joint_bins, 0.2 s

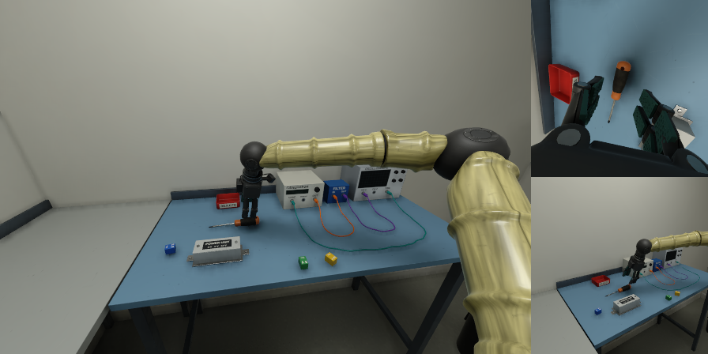R joints 123 37 70 109 97 71 162, 751 -67 109, 35 8 -93, -94 5 -35, 62. Torso joints 458. Base. Camera 141 -18 483, 91 -17 -39, -18 -98 0

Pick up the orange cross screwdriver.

124 125 128 120 137 132 120 131 128 128 128 128
